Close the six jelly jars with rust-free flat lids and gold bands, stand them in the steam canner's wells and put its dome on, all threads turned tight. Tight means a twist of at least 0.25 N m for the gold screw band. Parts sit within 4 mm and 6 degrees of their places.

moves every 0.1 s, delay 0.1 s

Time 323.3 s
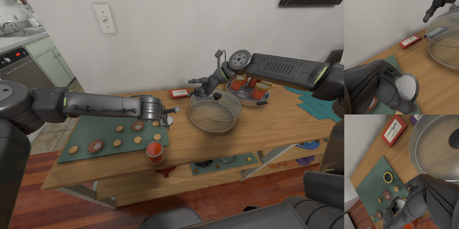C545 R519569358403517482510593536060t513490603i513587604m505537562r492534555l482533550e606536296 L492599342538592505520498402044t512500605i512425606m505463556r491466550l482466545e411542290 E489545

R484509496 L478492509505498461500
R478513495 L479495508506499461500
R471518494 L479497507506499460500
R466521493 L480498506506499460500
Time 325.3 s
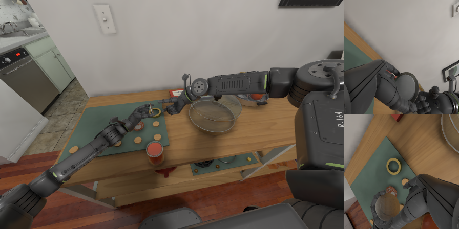C545 R488589352403517482510593537060t513490603i513587604m505537562r492534555l482533550e588536311 L476592351597482518517491402043t512499605i512426606m505463556r491466550l482466545e396598259 E489545

R493501499500497499500t500506502i500494502m500500499r500500499l500500499
R488502499500496499500t500502501i500499501m500500501r499500500l501500500
R484503498499494499500t500502501
R482503497499495499500m500500501r500500501
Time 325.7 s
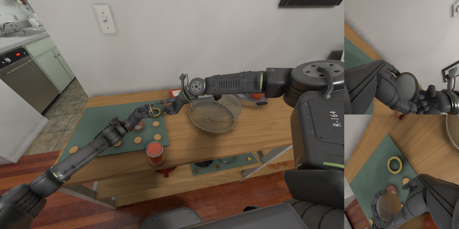C545 R485590352404518478509593537055t513493604i513584605m505537563r491534555l482533550e585537313 L476592351597482518517491402043t512499605i512426606m505463556r491466550l482466545e396598259 E489545

R482503496499496499500
R484502496500498499500
R486502496
R490501497
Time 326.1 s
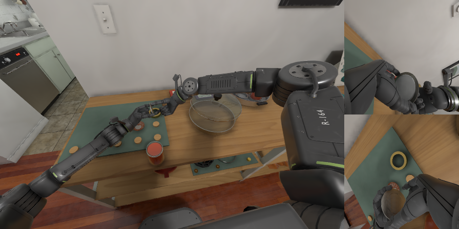C545 R479591351405519474509593536055t513493604i513584605m505537563r492534556l483533550e580538315 L476592351597482518517491402043t512499605i512426606m505463556r491466550l482466545e396598258 E489545

R493501497
hold
hold
hold
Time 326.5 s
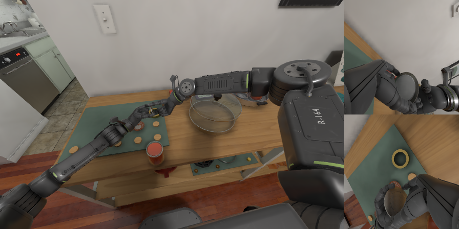C545 R477592350405519474509593536055t513493604i513584605m505537563r492534556l483533550e578538315 L476592351597482518517491402043t512499605i512426606m505463556r491466550l482466545e396598258 E489545

hold
Rt500506500i500497500
Ri500497500
Ri500497500
Rt500504500i500502499
Rt500505500i500506498
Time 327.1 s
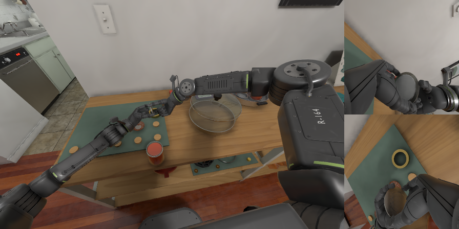C545 R477592350405519474509593536046t513499604i513578607m505537563r492534556l483533550e578538315 L476592351597482518517491402043t512500605i512426606m505463556r491466550l482466545e396598258 E489545

Rt500506500
Rt500503500i500502499m500500499r500500499
Rt500506501i500498501m500500497r500500498l500500498
Rt500505501r500500497
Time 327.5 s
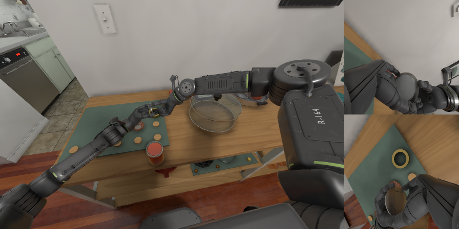C545 R477592350405519474509593536044t513502604i513580606m505537562r492534556l483533550e578538315 L476592351597482518517491402043t512499605i512426606m505463556r491466550l482466545e396598258 E489545

Rt500506500i500498500m500500497l500500498
Rm500500497r500500498l500500498
Rt500505500r500500498
Ri500497500m500500497r500500498l500500498
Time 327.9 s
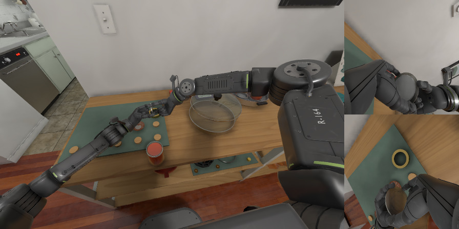C545 R477592350405519474509593536043t513503604i513580606m505537558r492534552l482533547e578538315 L476592351597482518517491402043t511499605i512426606m505463556r491466550l482466545e396598258 E489545

hold
Rt500506500i500496500r500501498l500501498
hold
hold
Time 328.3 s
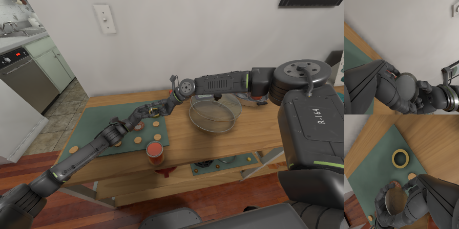C545 R477592350405519474509593536042t512503604i513579606m505537556r492534550l482534545e578538315 L476592351597482518517491402043t511499605i512426606m505463556r491466550l482466545e396598259 E489545

Ri500497501r500501499
hold
Lt501494501i501505500r500499499
Lt500498500i500502500r500499500
Lt500501500i500499500r500501500
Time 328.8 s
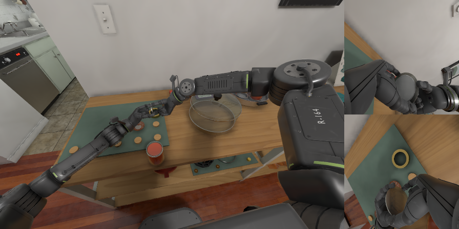C545 R477592350405519474509593536042t512503604i513579606m505537556r492535549l482534545e578538315 L476592351597482518517491402043t511499605i512425606m505463556r491465550l482466545e396598258 E489545

Lr500501500
Lt500502500i500499500
Lt500502500i500498500
Lt501505500i500494500m500500501r500500501l500500501
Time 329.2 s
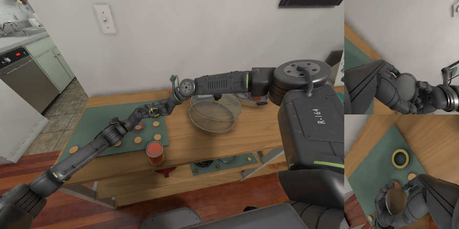C545 R477592350405519474509593536042t512504604i513580606m505537556r492535549l482534545e578538315 L476592351597482518517491402046t511502604i512423605m505463556r492466550l482466545e396598258 E489545

Rt501505501i500495501 Lt501508499i500488499m500501503r500500503l500501502
Lm500500504l500501503
Lt501505499i501494499m500500505r500500503l500501503
Lm500500504r500500503l501500503
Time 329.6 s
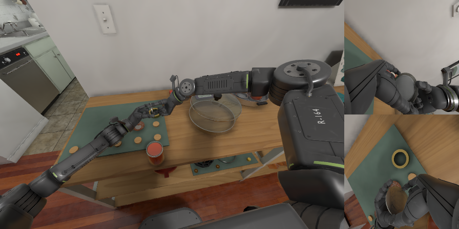C545 R477592350405519474509593536042t513504605i513580606m505537556r492535549l482534545e578538315 L476592351597482518517491402059t512509604i512412604m505463559r492466552l482467547e396598258 E489545

Lr500500502
Lr500500502
hold
hold
L497500498
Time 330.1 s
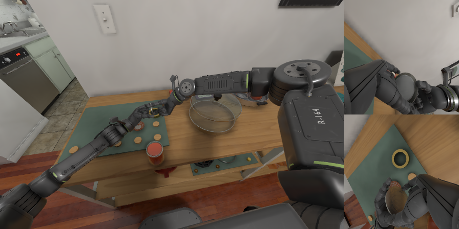C545 R477592350405519474509593536042t513504605i513580606m505537556r492535549l482534545e578538315 L476592351597482518517491402061t512511603i513411604m505463562r492466556l482467550e396598258 E489545

L494500498
L488502497
L483502496
L479503495
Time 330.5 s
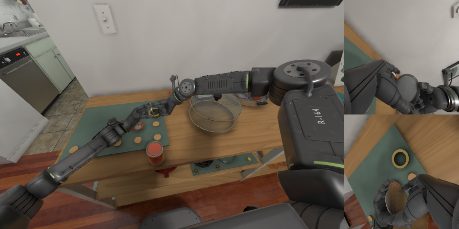C545 R477592350405519474509593536042t513504605i513580606m505537556r492535549l482534545e578538315 L472593350597482518517491402061t512511603i513411604m505463562r492466556l482467550e394597257 E489545

L478503495
L482503496
L487502497
L493501498
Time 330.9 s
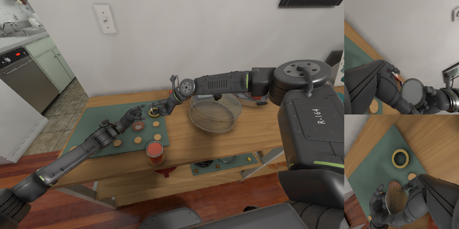C545 R477592350405519474509593536042t513504605i513580606m505537556r492535549l482534545e578538316 L466594349597482518517491402061t512511603i513411604m505463562r492466556l482467550e391594254 E489545

L497500498
hold
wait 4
Rt499505500i500494501 L501499499
hold
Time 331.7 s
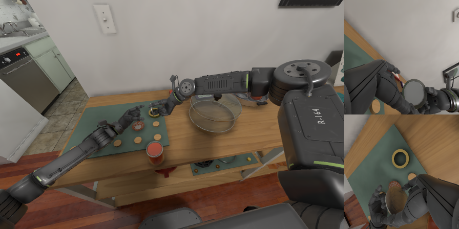C545 R477592350405519474509593536042t513504605i513580606m505537556r492535549l482534545e578538316 L465594349597482518517491402061t512511603i513411604m505463562r492466556l482467550e390593254 E489545

hold
R501499498502498500500 L500499496500501502500
R502498497505495499500 L499499493501502503500
R503496495509490498500 L496500487501503506500
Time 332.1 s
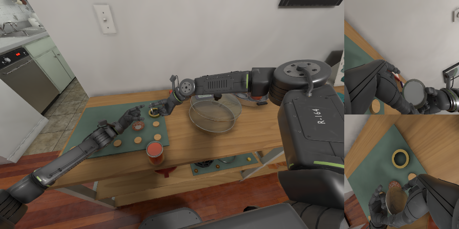C545 R477592350406519473508592537042t512504605i513580606m505537556r492535549l482534545e579538315 L465594348597483518517491402061t512511603i513411604m505463562r492466556l482467550e389592254 E489545

R504494493513485496500e500497499 L494501480501504508500
R504492490519479495500e500495499 L492501473502506512500
R505491488523475494500e501494498 L491501467502508514500
R506490486526472494500e502494498 L489501462502509516500
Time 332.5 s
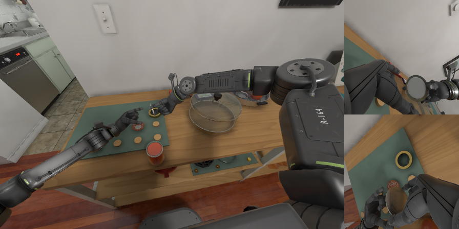C545 R479590348413529460504584554042t512504605i513580606m505537556r492535549l482534545e579536315 L463594341599493513512494401061t512511603i513411604m505463562r492466556l482467550e383584250 E489545

R507490485527470493500e503494497 L488501460502510517500
R507490484528469493500e502492497 L489501459502510518500
R506489483528469493500 L490502460502509517500
R506489483528469493500 L494504463502508515500
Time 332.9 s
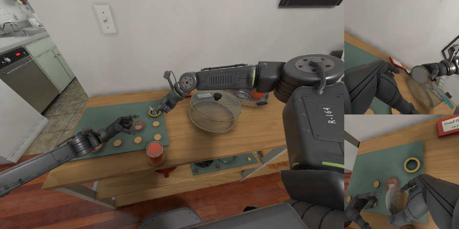C545 R482587342437554445483560579042t512504605i513580606m505537556r492535549l482534545e581533314 L459596326599516501501499400061t512511603i513411604m505463562r492466556l482467550e376570243 E489545

R506489483528469493500 L498507468502507512500
R506490483528469493500 L504510473501506509500
R506490482528469493500t501505500 L508512478501504507500
R506492480528469493500e503487494 L512514482
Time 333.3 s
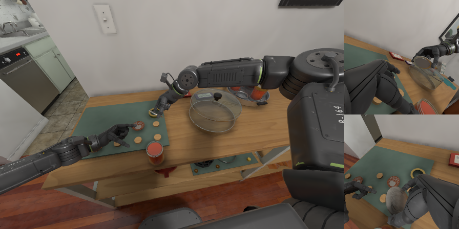C545 R485585337459575447459537584042t512504605i513580606m505537556r492535549l482534545e582530312 L459599317596527495495500400061t512511603i513411604m505463562r492466556l482467550e374565239 E489545

R505494476527470493500 L515517485
R502499471527470493500 L516517487
R499505466526471494500 L516516488500501500500
R496511460524473494500 L514514490
